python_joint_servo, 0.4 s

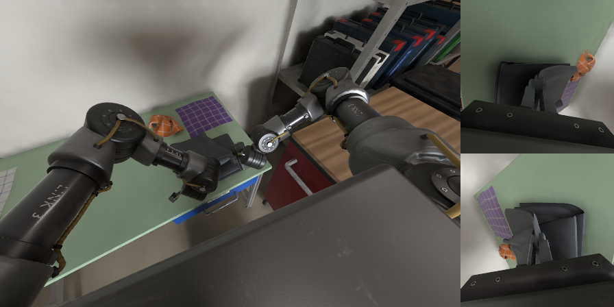R joints 77 35 -125 118 -26 -63 48, 503 -198 882, 64 9 -76, -76 -10 -65, 8. L joints 83 -19 -133 100 -81 -44 140, 472 19 883, 64 9 -76, 76 11 65, 11. Torso joints 834. Base. Head -22 56. Camera 117 -26 1518, 52 -21 -83, -37 -93 0
right.servo_j([1.352, 0.605, -2.179, 2.057, -0.457, -1.103, 0.831])
right.gripper.move(0.008)
left.servo_j([1.457, -0.326, -2.322, 1.749, -1.408, -0.760, 2.438])
left.gripper.move(0.011)
torso.move(0.834)
base.move(0.000, 0.000, 0.000)
head.move(-0.383, 0.976)

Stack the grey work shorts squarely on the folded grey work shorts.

right.servo_j([1.329, 0.605, -2.209, 2.067, -0.372, -1.144, 0.771])
right.gripper.move(0.006)
left.servo_j([1.429, -0.340, -2.340, 1.752, -1.428, -0.776, 2.478])
left.gripper.move(0.006)
